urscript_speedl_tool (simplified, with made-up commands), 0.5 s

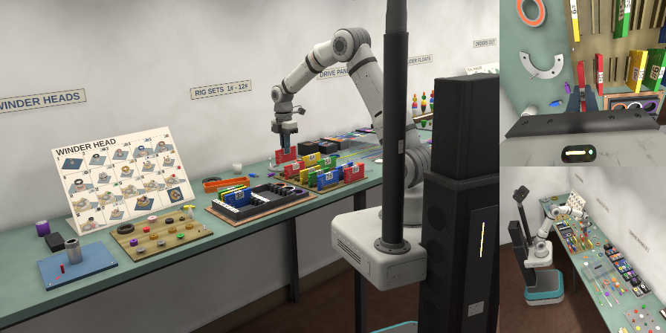R 109 404 1545, 0 100 0, 56 0 -83, 9. Base. Camera 509, -2 28 96, 100 8 0

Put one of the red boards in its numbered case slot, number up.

speedl(in_tool([-0.205, 0.108, -0.020, 0.00, 0.00, 0.00]), a=5)
rq_move(255)
set_base([0.000, 0.000, 0.000])
